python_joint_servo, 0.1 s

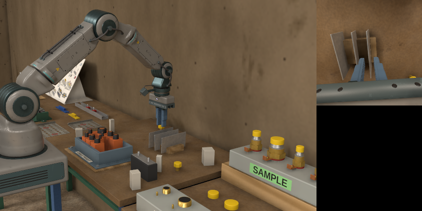R joints -1 47 9 82 -8 51 6, 656 67 102, 0 0 -100, -11 99 0, 20. Torso joints 575. Base. Camera -293 -1347 629, 53 81 -26, 84 -55 1
arm.servo_j([-0.016, 0.825, 0.151, 1.433, -0.141, 0.894, 0.097])
arm.gripper.move(0.020)
torso.move(0.575)
base.move(0.000, 0.000, 0.000)

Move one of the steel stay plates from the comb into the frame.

arm.servo_j([-0.017, 0.829, 0.150, 1.426, -0.142, 0.893, 0.099])
